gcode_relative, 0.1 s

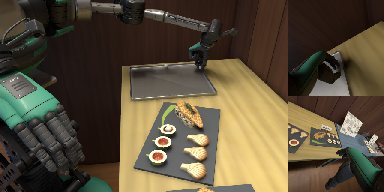R 466 -182 226, 0 0 -100, 100 0 0, 96, tips 15 -12 123, 21 106 124, 4 106 125, -13 107 122, -28 104 102. L 446 644 42, 0 0 -100, 74 -68 0, 12, tips 15 -33 124, 23 -61 126, 6 -59 125, -10 -40 62, -21 -39 56. Base. Camera 773 -359 504, -47 72 -51, 85 52 -4

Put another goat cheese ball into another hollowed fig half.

T2 G91 G1 X1.6 Y-12.0 Z15.6 A0.0 B0.0 C-1.3 S0.0
T2 M100 (thumb) -0.8 -1.3 -0.7
T2 M100 (ring) 0.0 0.1 -1.6
